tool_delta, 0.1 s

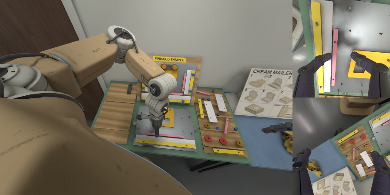R 427 337 87, 0 100 0, -77 0 64, 126, tips 0 -74 146, 0 74 147. L 48 569 238, 4 100 1, -4 -1 100, 39, tips 0 29 145, 0 -28 146. Base. Head 40 52. Camera 630, 0 79 61, 100 0 0

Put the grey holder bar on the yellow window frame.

R500501500500500500500 L546537498499501465501t500501500i500499500 B500500500
